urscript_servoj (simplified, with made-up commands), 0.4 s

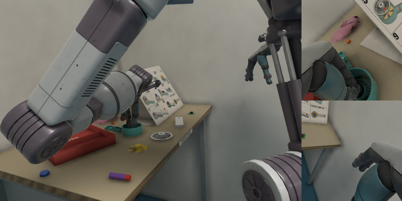R joints 11 34 10 138 32 -93 19, 498 -339 188, 0 0 -100, 100 0 0, 119, tips 21 -14 152, 30 130 154, 6 130 155. L joints 22 45 -30 125 6 -90 72, 542 279 40, 0 0 -100, -87 -49 0, 0, tips 21 -48 152, 25 -69 154, 8 -55 81. Torso joints 523. Base. Camera -432 378 358, 96 -20 -21, -22 -97 -8
right: servoj([0.1928, 0.6016, 0.1695, 2.4074, 0.5534, -1.6208, 0.3336])
right: rq_move(0)
right: set_thumb([0.021, -0.014, 0.152])
right: set_index([0.030, 0.130, 0.154])
right: set_middle([0.006, 0.130, 0.155])
left: servoj([0.3842, 0.7789, -0.5272, 2.1872, 0.1020, -1.5643, 1.2507])
left: rq_move(255)
left: set_thumb([0.021, -0.048, 0.152])
left: set_index([0.025, -0.069, 0.154])
left: set_middle([0.008, -0.055, 0.081])
set_torso([0.523])
set_base([0.000, 0.000, 0.0000])

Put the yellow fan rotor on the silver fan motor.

right: servoj([0.1895, 0.6007, 0.1673, 2.4047, 0.5512, -1.6189, 0.3327])
left: servoj([0.3839, 0.7790, -0.5302, 2.1850, 0.1010, -1.5641, 1.2517])
left: rq_move(248)
left: set_thumb([0.021, -0.041, 0.153])
left: set_index([0.024, -0.075, 0.155])
left: set_middle([0.009, -0.054, 0.089])
set_torso([0.524])
set_base([0.000, 0.000, 0.0001])
